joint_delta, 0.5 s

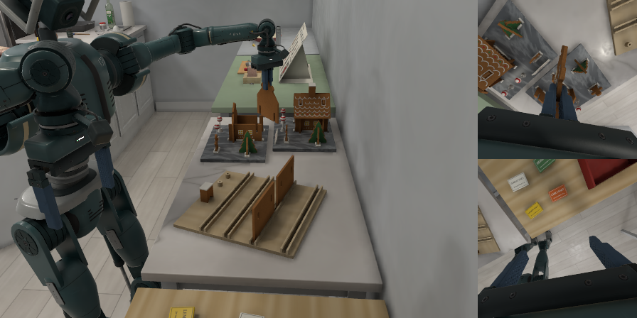R joints 122 69 -100 104 -74 107 -144, 401 -359 385, 0 0 -100, 0 -100 0, 110. L joints 108 86 -103 70 -91 95 -56, 369 645 264, 0 1 -100, -62 -78 -1, 7. Torso joints 480. Base. Camera 842 -761 722, -35 82 -46, 93 38 -4

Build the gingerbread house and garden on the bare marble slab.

L487538513423481493174497 B500500500
